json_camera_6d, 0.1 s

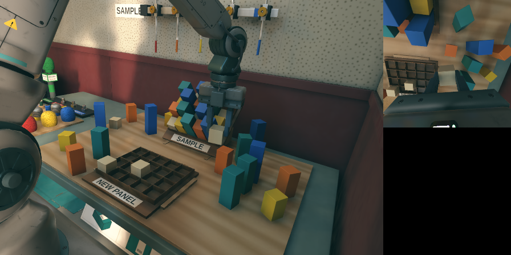R 72 6 631, -6 92 39, 92 20 -34, 37. Base. Camera 408, 7 -92 -38
{"arm": {"position": [0.072, 0.006, 0.631], "rotation": [0.385, -0.336, 0.860, 0.921, 0.199, -0.335], "gripper": 0.037}, "base": [0.000, 0.000, 0.000]}

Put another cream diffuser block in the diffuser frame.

{"arm": {"position": [0.023, 0.024, 0.624], "rotation": [0.456, -0.311, 0.834, 0.888, 0.225, -0.401], "gripper": 0.022}, "base": [0.000, 0.000, 0.000]}
